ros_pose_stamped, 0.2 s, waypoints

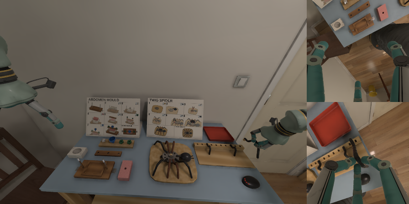R 499 -567 154, 31 -1 -95, -84 -47 -27, 11, tips 0 -14 146, 15 9 147, -9 3 146. L 368 399 396, 0 0 -100, 0 -100 0, 142, tips 0 82 147, 71 -41 147, -71 -41 147. Base. Camera 115 1 631, 87 1 -50, 1 -100 0
right_pose: {position: {x: 0.4985, y: -0.5671, z: 0.1536}, orientation: {x: -0.847, y: 0.509, z: -0.136, w: 0.076}}
right_gripper: {position: 0.0110}
right_thumb: {thumb_x: 0.0000, thumb_y: -0.0135, thumb_z: 0.1458}
right_index: {index_x: 0.0154, index_y: 0.0086, index_z: 0.1470}
right_middle: {middle_x: -0.0087, middle_y: 0.0033, middle_z: 0.1457}
left_pose: {position: {x: 0.3677, y: 0.3986, z: 0.3964}, orientation: {x: -1.000, y: 0.000, z: 0.001, w: 0.001}}
left_gripper: {position: 0.1421}
left_thumb: {thumb_x: 0.0000, thumb_y: 0.0820, thumb_z: 0.1466}
left_index: {index_x: 0.0711, index_y: -0.0410, index_z: 0.1465}
left_middle: {middle_x: -0.0711, middle_y: -0.0410, middle_z: 0.1465}
base: {forward: 0.0000, left: 0.0000, turn_left: 0.000}

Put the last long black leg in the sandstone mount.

right_pose: {position: {x: 0.4995, y: -0.5639, z: 0.1539}, orientation: {x: -0.851, y: 0.501, z: -0.137, w: 0.078}}
right_gripper: {position: 0.0000}
right_thumb: {thumb_x: 0.0000, thumb_y: -0.0123, thumb_z: 0.1452}
right_index: {index_x: 0.0109, index_y: 0.0060, index_z: 0.1452}
right_middle: {middle_x: -0.0058, middle_y: 0.0040, middle_z: 0.1446}
left_pose: {position: {x: 0.3679, y: 0.3985, z: 0.3964}, orientation: {x: -1.000, y: 0.000, z: 0.001, w: 0.000}}
